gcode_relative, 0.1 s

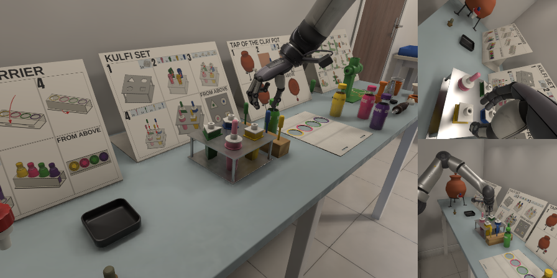R 429 -379 166, 1 -1 -100, 92 40 1, 31, tips 13 17 104, 20 61 105, 5 61 105, -9 34 55. Base. Camera 382 286 399, 25 -85 -46, -96 -29 2

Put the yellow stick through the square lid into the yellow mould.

G91 G1 X-8.0 Y-9.9 Z-3.8
